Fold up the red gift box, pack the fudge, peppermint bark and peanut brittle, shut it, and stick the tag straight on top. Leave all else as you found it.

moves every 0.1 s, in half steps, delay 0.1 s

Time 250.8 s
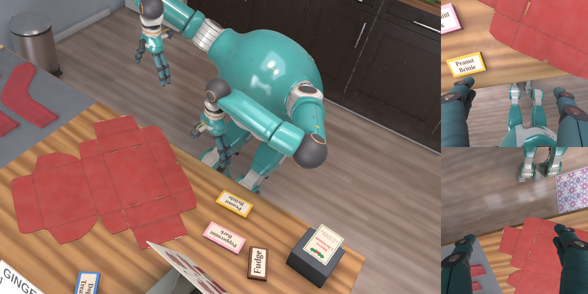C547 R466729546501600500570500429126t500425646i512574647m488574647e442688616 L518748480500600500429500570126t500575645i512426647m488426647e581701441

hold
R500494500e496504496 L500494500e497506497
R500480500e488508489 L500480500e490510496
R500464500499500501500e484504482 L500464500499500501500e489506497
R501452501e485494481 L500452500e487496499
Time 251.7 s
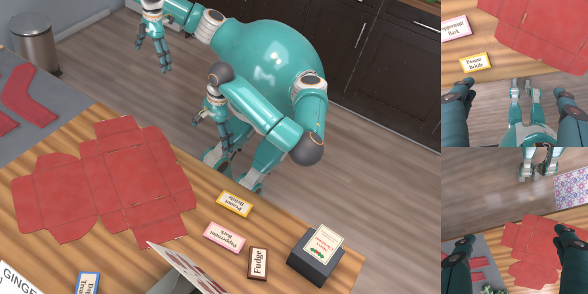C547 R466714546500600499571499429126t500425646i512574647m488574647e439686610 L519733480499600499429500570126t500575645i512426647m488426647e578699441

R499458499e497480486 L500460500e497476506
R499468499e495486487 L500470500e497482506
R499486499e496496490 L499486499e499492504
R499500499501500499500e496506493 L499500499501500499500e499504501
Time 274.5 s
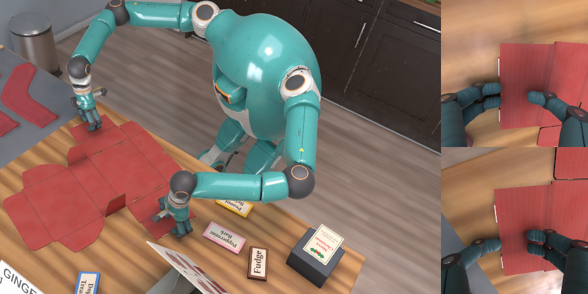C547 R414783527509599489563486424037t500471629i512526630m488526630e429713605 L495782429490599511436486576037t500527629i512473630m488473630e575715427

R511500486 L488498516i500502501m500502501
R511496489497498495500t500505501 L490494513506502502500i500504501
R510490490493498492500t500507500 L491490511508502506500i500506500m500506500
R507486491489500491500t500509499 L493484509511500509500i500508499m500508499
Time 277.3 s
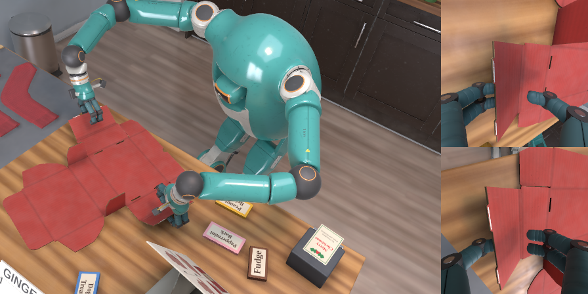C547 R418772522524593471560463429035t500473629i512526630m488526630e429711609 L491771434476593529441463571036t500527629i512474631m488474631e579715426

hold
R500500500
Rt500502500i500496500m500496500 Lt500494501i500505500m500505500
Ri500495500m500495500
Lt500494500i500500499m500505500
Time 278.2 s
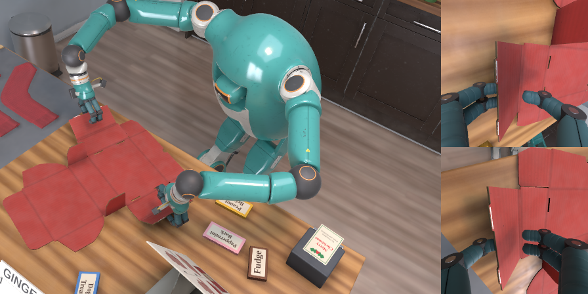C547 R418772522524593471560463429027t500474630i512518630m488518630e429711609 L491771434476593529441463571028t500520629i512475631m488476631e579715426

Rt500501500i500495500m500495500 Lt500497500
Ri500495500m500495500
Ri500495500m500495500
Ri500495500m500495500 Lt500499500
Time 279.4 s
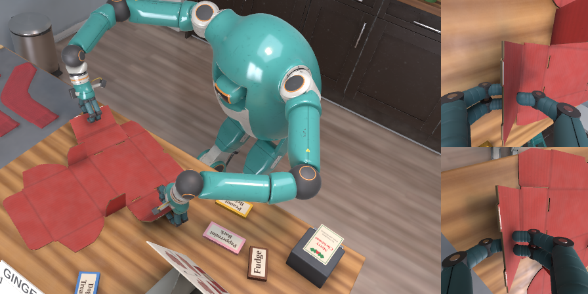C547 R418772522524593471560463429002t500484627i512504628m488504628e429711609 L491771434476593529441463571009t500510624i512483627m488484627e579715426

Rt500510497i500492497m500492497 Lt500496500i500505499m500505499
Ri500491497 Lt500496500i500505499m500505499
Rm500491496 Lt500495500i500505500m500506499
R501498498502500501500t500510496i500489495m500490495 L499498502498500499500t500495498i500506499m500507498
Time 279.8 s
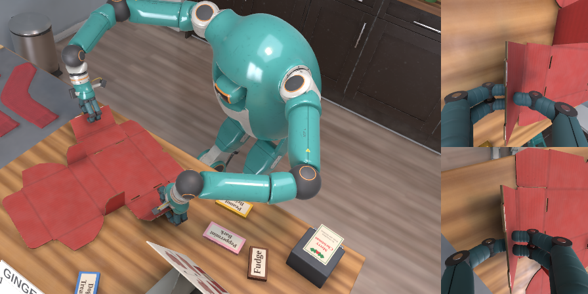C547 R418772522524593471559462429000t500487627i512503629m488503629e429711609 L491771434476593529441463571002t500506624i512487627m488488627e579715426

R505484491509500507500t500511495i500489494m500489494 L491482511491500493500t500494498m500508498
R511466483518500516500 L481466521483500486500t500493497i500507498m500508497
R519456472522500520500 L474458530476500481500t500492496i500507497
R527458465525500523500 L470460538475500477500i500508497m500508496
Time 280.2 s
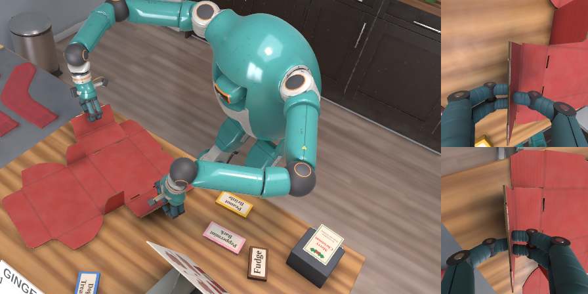C547 R420767520517596479562473426000t500487628i512502630m488502630e429709606 L488766437483596521438473574000t500506626i512489628m488489629e575712426

R532462462527500521500e499466423 L468462538475500477500t500492495m500508497
R534466460528500522500 L466466540472500478500t500492495
R532474462525500523500 L468474538473500479500m500509496
R530482465521500519500 L472482536478500480500t500491494
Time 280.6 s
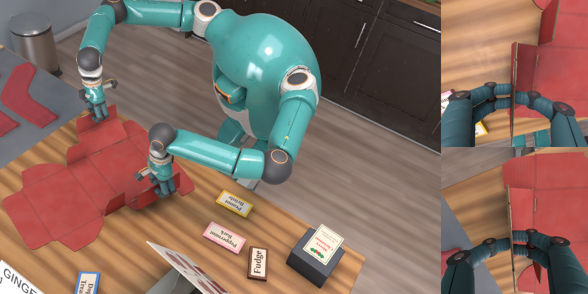C547 R426759512501600499564499424000t500487628i512502630m488502630e429702590 L482758445499600501436499576000t500505627i512489629m488489629e558706430

R523488470517500514500 L477490530484500485500
R517492478513500510500 L483494522489502491500
R511498486i500489492m500489492 L490500513494502495500
R501504498498500499500 L498504503500500500500
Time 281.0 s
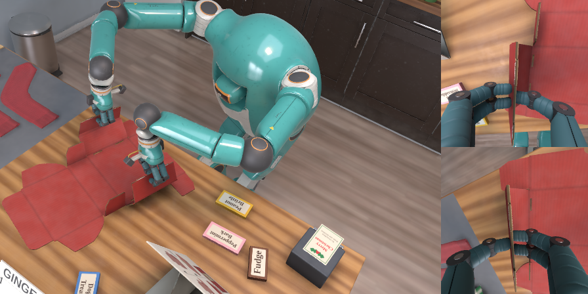C547 R430756507491599511564514424000t500487628i512502631m488502630e431699577 L478755449509599489436514576000t500505627i512489629m488489629e545703435

R484512520489500489500 L516512482514500511500
R468518538478500480500 L532518462525500520500
R461526546471500475500 L540526452530500523500
R463530547470500474500 L539530454531500525500
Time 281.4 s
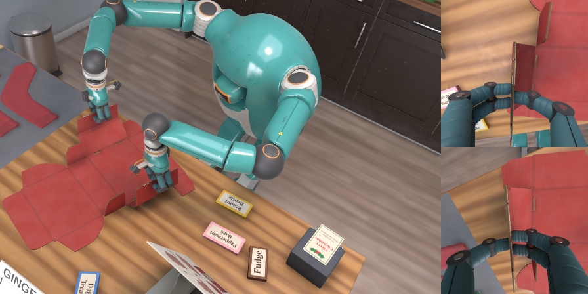C547 R426759512500600500564500423000t500487628i512502630m488502630e429701585 L482757445500600500435500576000t500505627i512489629m488489629e552704432

R464536546471500475500 L537536456531500525500e595522476
R465538541473500476500 L535538456528500522500
R477524525483500486500 L522524472516500515500t500490492i500509496
R490510510
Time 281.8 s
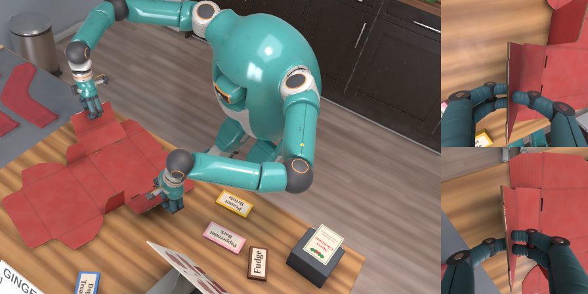C547 R419766521517596480562473426000t500486629i512502630m488502630e428707604 L489765436483596520438474574000t500506627i512488630m488489630e572710426

R498502503
hold
Rt500509495i500491494m500492494 Lt500492494i500507496m500508496
Rt500503498i500497498m500497498 Lt500497498i500503499m500503499
Rt500499500i500501500m500501500 Lt500501500i500499500m500499500
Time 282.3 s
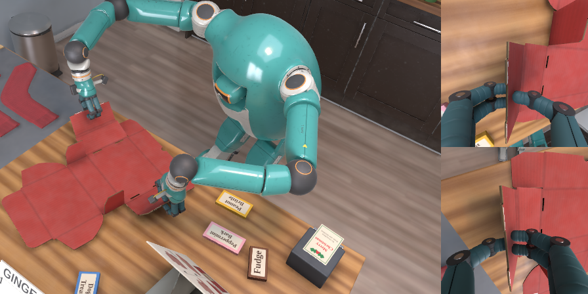C547 R419766521518596478562472426000t500486629i512502631m488502630e429708606 L489765436481596521438472574000t500506627i512488630m488489631e575710426

Rt500498500i500502500m500502500 Lt500502500i500498500m500498500
Rt500497500i500503500m500503500 Lt500503500i500496500m500496500
Rt500496499i500504500m500504500 Lt500505500i500495500m500496500
Rt500488501i500516500m500516500 Lt500515501i500489500m500489500
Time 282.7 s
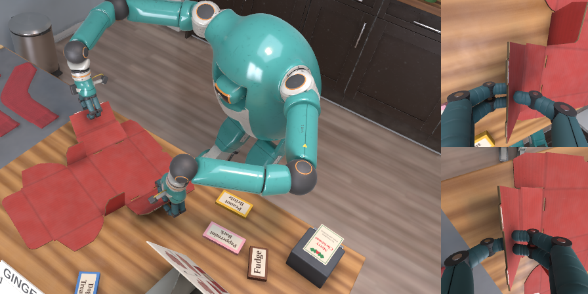C547 R418766521517596479562473426003t500483630i512504631m488504631e429707606 L490765436482596521438472574004t500508628i512486631m488487631e575710426

Rt500485500i500520500m500520500 Lt500518503i500488500m500487500
R500500500t500488500 Li500492499
Rt500496499i500510500m500510500 Li500496500m500496500
Rt500502500 Lt500503500m500499499
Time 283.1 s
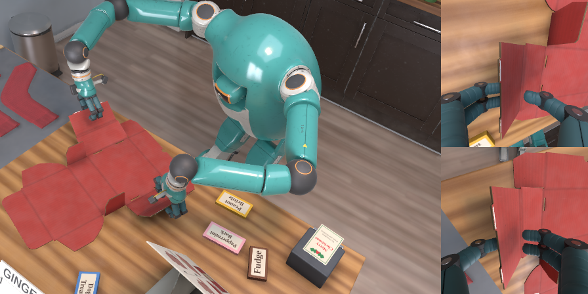C547 R418766521517596479562473426034t500470630i512522631m488522631e429707606 L490765436482596521438472574032t500524630i512475631m488475631e575710426

Rt500504500 Lt500501499
hold
hold
hold
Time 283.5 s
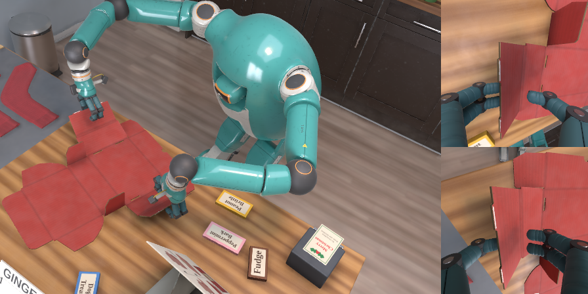C547 R418766521517596479562473426036t500472629i512526631m488526631e429707606 L490765436482596521438472574036t500527629i512474631m488474630e574710426

hold
R499494504 L504496498
R498468522e502476520 L522470495
R505444539 L541444497500500497500
R538450542503500502500 L549446528498500496500
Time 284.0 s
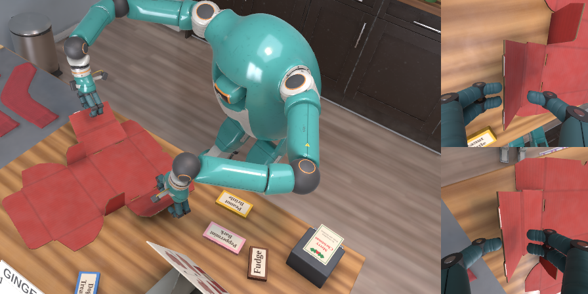C547 R418762524517596479562473426036t500473630i512526631m488526631e429705608 L493760435482596521438473574036t500527629i512474631m488474630e576709426

R573472537506500502500 L548470566495500496500
R589482529506500505500 L545482581494500495500
R590490525506500505500 L543490582495500493500
R579516519505500504500 L533516574497500495500
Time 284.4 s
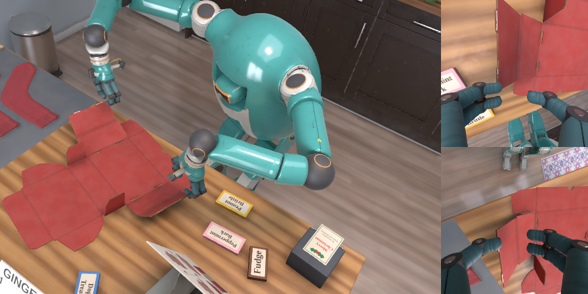C547 R433755532514597482562477425036t500473630i512526631m488526631e431699617 L503754449485597517437477574036t500527629i512474631m488474630e584703425

R564546509506498502500e498508496 L520546562497502495500
R538574497506498502500e494524482 L505572539497502495500
R516586487505500504500e492538471 L491584518495500496500
R506578487 L488578509
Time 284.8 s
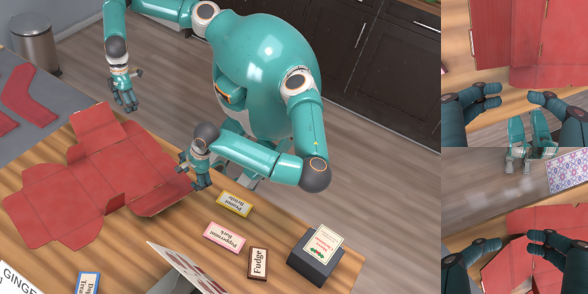C547 R445767533511598486564482425036t500473630i512526631m488526631e430701616 L506765460489598514437482576036t500527629i512474631m488474630e583706425

R503558490503500502500 L491558505498500499500
R501532496 L496532502
L497510500498500499500
hold
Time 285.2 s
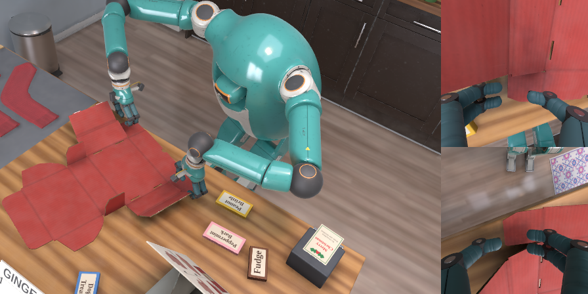C547 R446777531510599488564485424036t500473630i512526631m488526631e430708612 L504775461490599512437484576036t500527629i512474631m488474630e579713426

R500500500
R500502500
R499508502 L500508503
R498516506 L498518506
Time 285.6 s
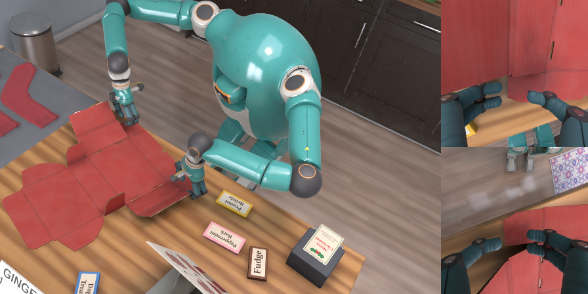C547 R446777531510599488564485424036t500473630i512526631m488526631e430708612 L504776461490599512437485576036t500527629i512474631m488474630e579713426

R498522506 L496522505
R498522503 L498522503
R500522500 L499522502
R500520500 L499520502
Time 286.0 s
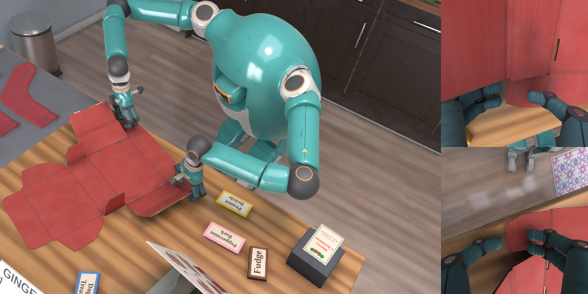C547 R445782532510599488564485424036t500473630i512526631m488526631e430710613 L504780462490599512437485576036t500527629i512474631m488474630e578716426

R504512495 L496512505e494500501
R507508491 L491506508
R511508486 L489504511m500500501
R513508487t500499502 L489504514
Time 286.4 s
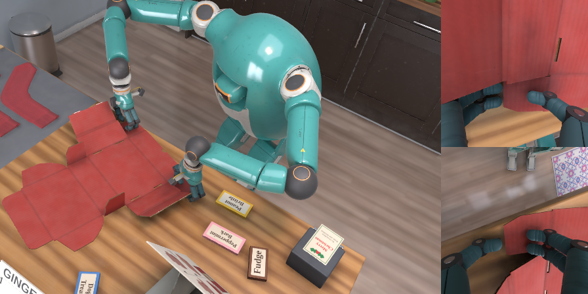C547 R446783531509599488564485424035t500473628i512526631m488526631e430711612 L503782463490599511436485576036t500527629i512474630m488474630e577716427

R513506487t500499503 L489504514i500499501
R513506487 L489502514
R511502489t500502503 L490498513i500502501
R510498490497500495500t500505502 L493494509505500504500i500504500m500504500
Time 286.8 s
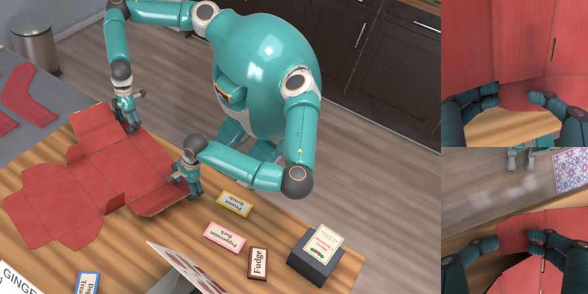C547 R447783530508599489563486424040t500468630i512526631m488526631e429712609 L501781464491599511436486576040t500527629i512470631m488470631e574717427

R509492492493498492500t500507501 L494488508508500506500i500506500m500506500
R508488493489498491500t500509500 L494484508511502509500i500508499m500508499
R508482493486500489500t500511498 L493478509514502511500i500509498m500509498
R509476492484500488500t500513496 L491472511516500512500i500510497m500511497
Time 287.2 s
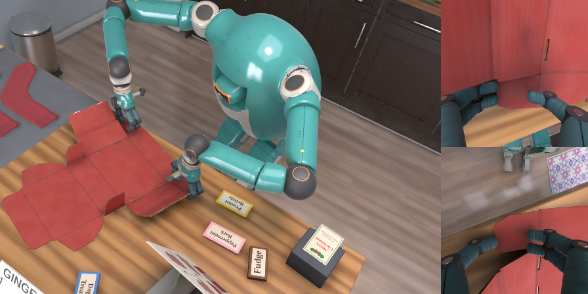C547 R448781529512598485563480425043t500465634i512526631m488526631e430711611 L501779465487598516437480575042t500527629i512468633m488468633e576716426

R514470486486498489500t500514495 L489468514513500510500i500511496
R518466481489498491500t500516494 L487466520509502507500i500512496m500513496
R524462476t500518493 L481464528i500513496m500513495
R530464468494498495500t500520492 L475466531506502505500i500514496m500514496
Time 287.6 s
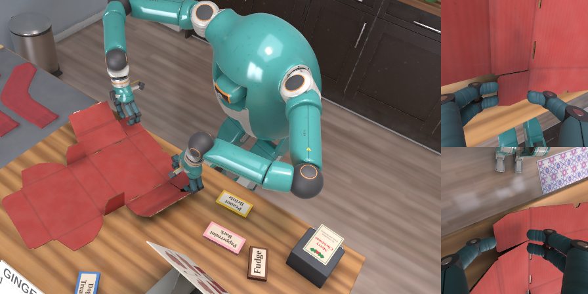C547 R448774528517596479561472426044t500464633i512526631m488526631e430709615 L500772466482596521438472573041t500527629i512469631m488470631e580714426

R535470462t500520492 L470472538i500513497m500513497
R538480458495498493500t500518495e493498467 L469480539505502504500
R535490462497500495500t500508499 L472488536i500503502
R532492466t500500503 L473492537503500502500i500499504m500499503
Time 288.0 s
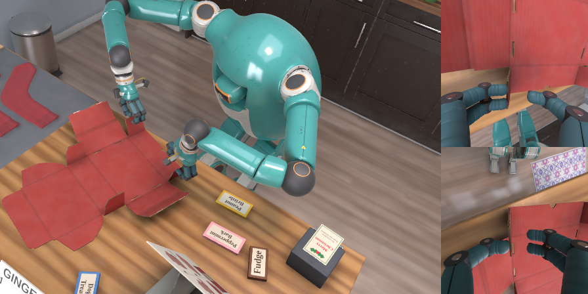C547 R454767521520595476561469427023t500486622i512526631m488526631e429707610 L494765472480595524439469573027t500527629i512483626m488484626e574712426

R532500466495500496500t500496504 L472502539506500505500i500496505m500496504
R531512464494500495500t500493506 L469516539509500505500i500494505m500494504
R527526465494500495500t500491506 L473530535508500503500i500491505m500492504
R525534469492500494500t500491505 L474534530506500505500i500492503m500493502e478522508
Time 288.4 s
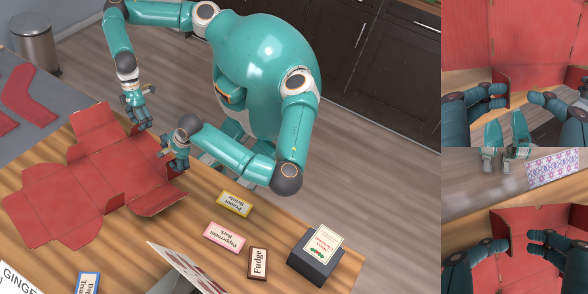C547 R461768514522594473560465428026t500482627i512526631m488526631e428709603 L488766480478594527440465572030t500527629i512480630m488480630e567715428

R523540475492500494500t500492503 L479538527506500505500i500493501m500495500
R516540480494500495500t500493502 L483540522506500505500m500497500
R511536486495500496500t500495501 L488538516505500507500
R507530491497500498500t500496501 L493530509503500505500i500498500
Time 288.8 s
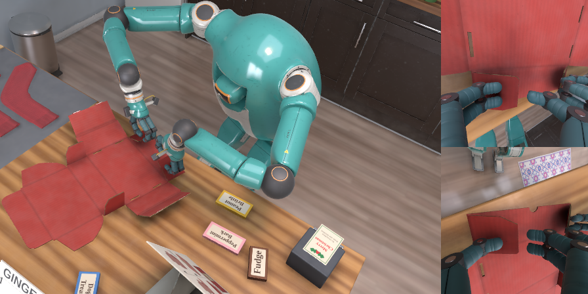C547 R465776508526591469559460430035t500473630i512526631m488526631e429716599 L484774485474592531441460570036t500527629i512473632m488474631e563721430

R504516495497500498500t500497500 L496516505
R500506500
Rt500499500
Li500500499
Rt500500501 Li500501499
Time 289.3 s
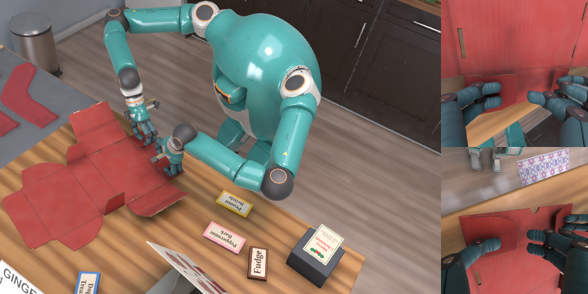C547 R466778508527591468558458430037t500471630i512526631m488526631e429718598 L483777486473591532442458570037t500527629i512472631m488474631e563724430

hold
Rt500500501
L498502499i500501500
Rt500500501
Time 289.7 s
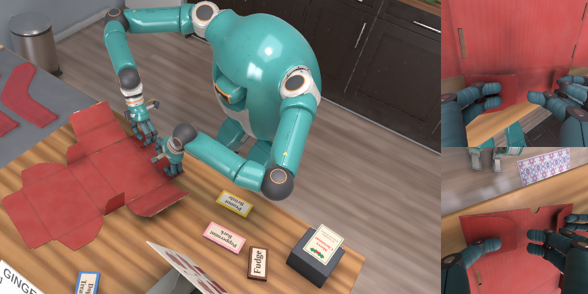C547 R466778508526591468558458430036t500472630i512526631m488526631e429718598 L483777486473591532442458570037t500527629i512473630m488474631e563724430

hold
hold
R499472504501508493500t500506500i500495500m500495500 L507482491489500489500
R497440508504518488500 L515464481476500479500
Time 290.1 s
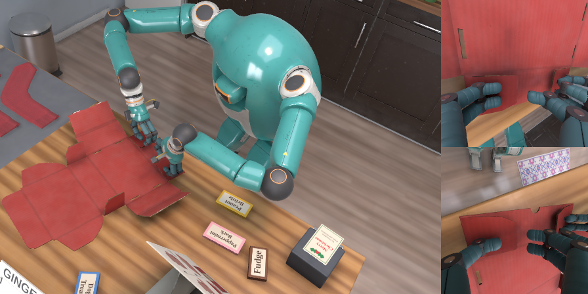C547 R466778508526591468558459430036t500472630i512526631m488526631e429718598 L483777486473591532442458570036t500527629i512474630m488474631e563724430

R493426505504526485500i500495500m500495500e496458515 L522464472470500477500
R493434499506530482500i500495500m500495500 L531480464469500475500
R482444484508534481500t500502500i500495500m500495500 L537494456470500474500
R471458469508534481500t500502500i500495500m500495500 L536504454473500476500
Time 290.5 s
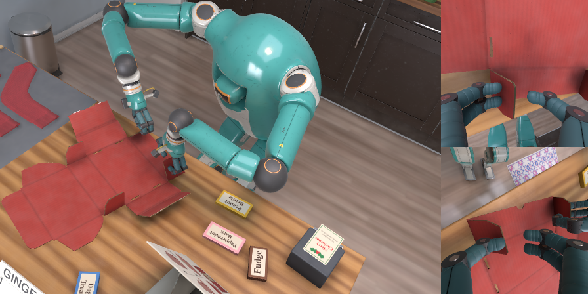C547 R465764508530589466541456420025t500478630i512520631m488520631e428711601 L488771480489598513437483575036t500527629i512474630m488474631e557715431

R462472458508532481500t500503500i500495500m500495500 L522506472483500486500
R459482452508532483500t500504500i500495500m500495500 L507502491494500495500
R457486451508534483500t500504499i500495500m500495500
R457486451506534482500t500504499i500495500m500495500 L500500500
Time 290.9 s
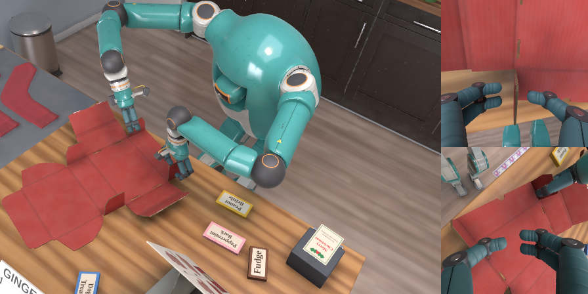C547 R457758500534587464513458410016t500481630i512515631m488514631e428710596 L493772473500600500436500576036t500527629i512474630m488474631e555712431

R457488451506532482500t500504500i500495500m500495500
R460490448508532483500t500504500i500495500m500495500
R470500444508534483500t500504500i500495500m500495500e506500454
R486512440506534482500t500505500i500495500m500495500e509504453
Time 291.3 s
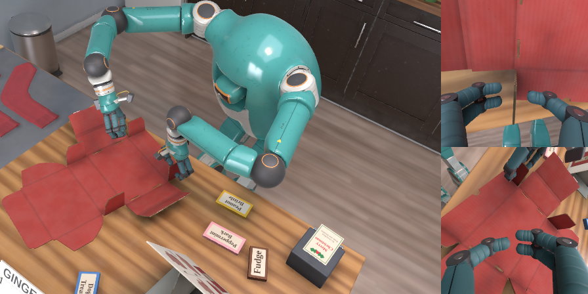C547 R448755489536585461485464408006t500485630i512509631m488509631e429711587 L493771473500600500436500577036t500527629i512474630m488474631e555712431

R503522441506534482500t500505500
R515530446506534482500t500505500
R521538448508534483500t500505500
R521540450508532483500t500501499i500498499m500498499
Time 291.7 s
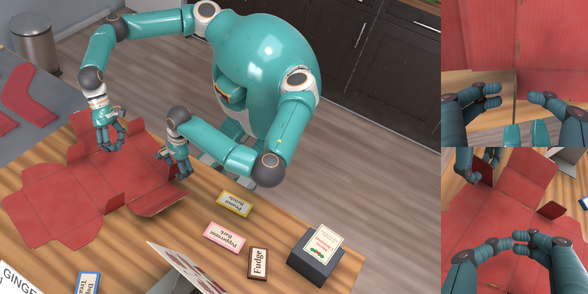C547 R448759477537582456458473413000t500491630i512504631m488504631e431713577 L493772473500600500436500577036t500527629i512474630m488474631e555712431

R517546460506532482500t500505496i500495497m500495497
R511554473506534482500t500510492i500491494m500491494
R505560484506534482500t500514490i500489492m500489492
R502560491507530485500t500509494i500493495m500493495e504526501
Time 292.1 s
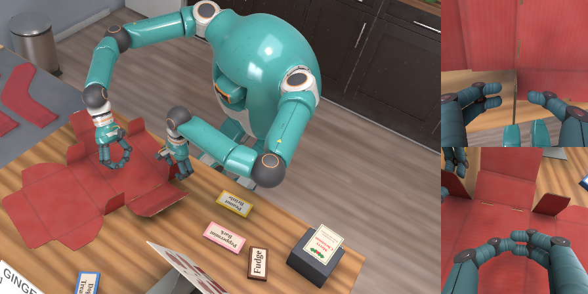C547 R452769468537580452435485426000t500494628i512502629m488502629e434719571 L493772473500600500436500577036t500527629i512474630m488474631e555712431

R497550498505520491500t500503499i500497499m500497499e503518502
R498536499t500498501i500501501m500501501
R500530500t500496502i500503502m500503502
R500528500i500502501
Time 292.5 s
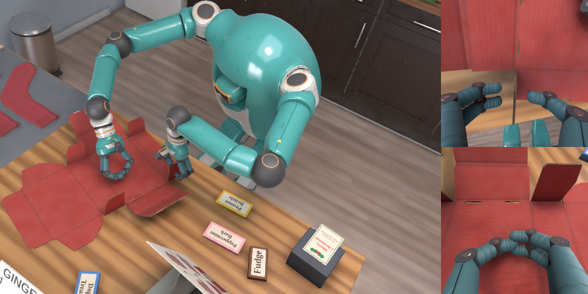C547 R452780467535579450423493436000t500495628i512501629m488501629e435724571 L493771473500600500436500577036t500527629i512474630m488474631e555712431

R500520503t500499500i500501500m500502501
R499520504
hold
R499518504
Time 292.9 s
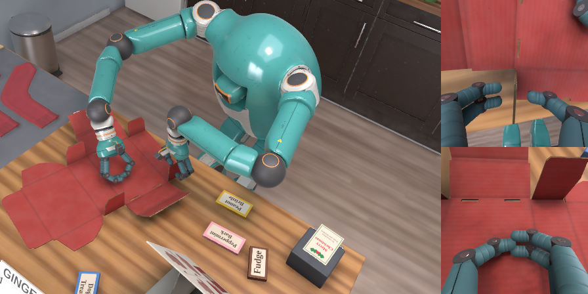C547 R452782466535578449424492436000t500493627i512503630m488501626e436725570 L494772474500600500436500576036t500527629i512474630m488474631e555712431

Lt500496500i500504500m500504500
R499520504 L497500500t500495500i500505500m500505500
R499524504i500499500 L496500502m500505500
R499526504 L496500502498498499500t500497500i500505500m500505500
R499528504 L497500500t500498500i500505500m500505500
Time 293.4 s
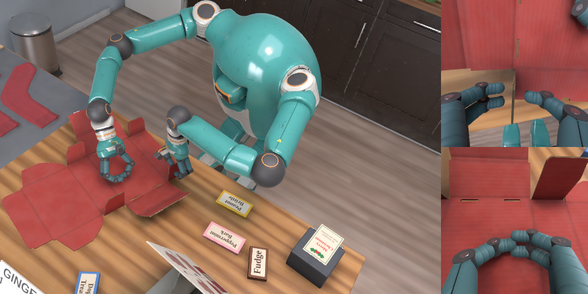C547 R452782466535578449424492436000t500493627i512503630m488501626e436725570 L493771474500600500435500576027t500523629i512478630m488479631e554712431

R499530504m500503504 L497500500t500498500m500505500
R498532506 Lt500497500i500505500m500505500
Lt500496500i500505500m500505500
Lt500496500m500505500
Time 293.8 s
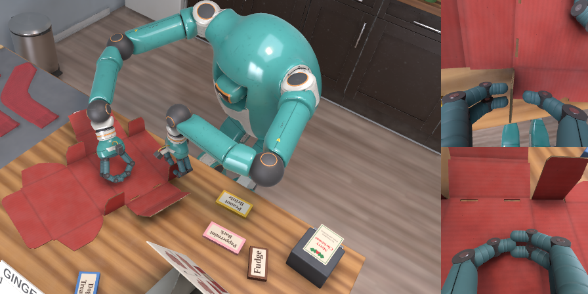C547 R452782466534578448424492436000t500493627i512502630m488501625e436726570 L493771474500600500435500576019t500520630i512483630m488484631e554712432

Lt500496500i500505500m500505500
Rt500499502 Lt500496500i500505500m500505500
Lt500496500m500505500
Lt500496500i500505501m500505500
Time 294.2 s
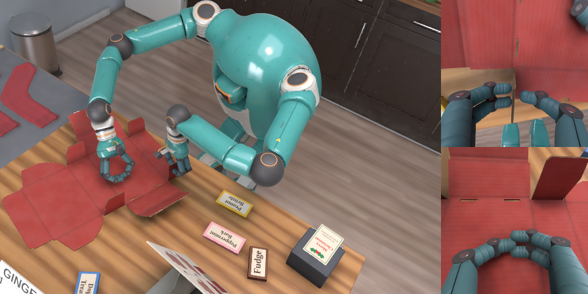C547 R452782466534579448424492436000t500493627i512502630m488501625e436726570 L493771474500600500435500576009t500515630i512489630m488490631e554712432

Lt500496500i500505501m500505500
L495500496501500498500t500495500i500505500m500504500
L489498491504500495500t500495499i500504499
L481496485509500492500t500497498i500503498m500503498
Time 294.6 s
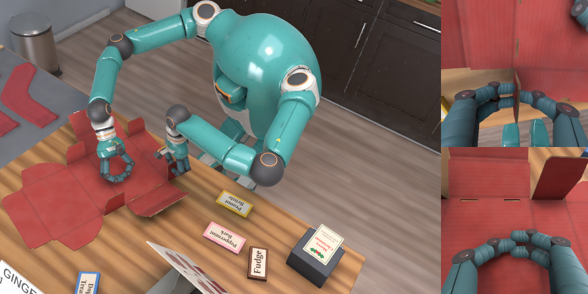C547 R452782466534579449424492436000t500493627i512502630m488501625e436726570 L493771474501600500435500576000t500511630i512494631m488494631e554712432

L479496481510500490500t500492493i500508495m500508494
L478496480510500487500t500486489i500512491m500513491
L475496480509500489500t500485488i500513491m500514491
L470498479510498490500t500484489i500514491m500514492
